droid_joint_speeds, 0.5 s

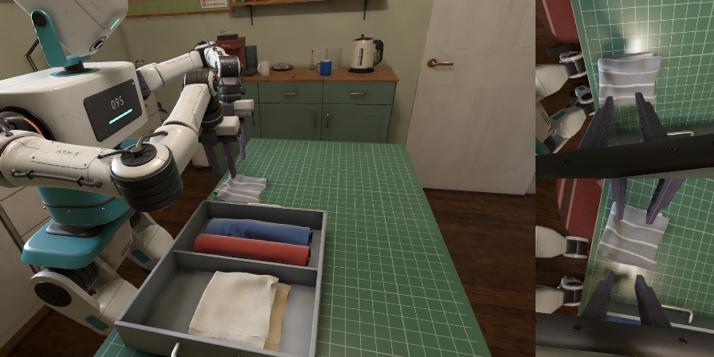R joints 86 12 -77 106 -94 92 6, 368 59 116, 4 20 -98, 100 -5 3, 36. L joints 107 57 -100 124 104 -77 -27, 375 170 117, 2 -21 -98, 100 -4 3, 36. Torso joints 295. Base. Camera 586 -645 508, -12 86 -50, 99 11 -5

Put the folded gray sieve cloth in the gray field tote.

[-0.13, -0.25, -0.20, 0.02, -0.22, -0.13, 0.38, 0.72, -0.10, 0.34, -0.15, 0.22, -0.15, 0.08, -0.26, 0.72, 0.001, 0.000, 0.000, 0.000]
